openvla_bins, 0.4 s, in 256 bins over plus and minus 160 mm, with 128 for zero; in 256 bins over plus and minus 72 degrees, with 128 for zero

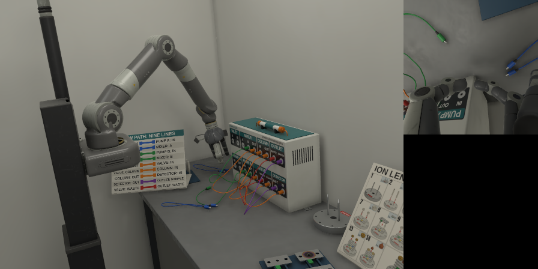R 99 136 1836, 27 96 11, 7 -13 99, 13, tips 0 -19 158, 30 125 157, 0 17 160, -30 125 157. Base. Camera 689, -11 -96 -25

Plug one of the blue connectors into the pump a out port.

122 126 205 146 164 134 22 128 128 128 128 128 128 128 128 128 128 128 128 128 128 128
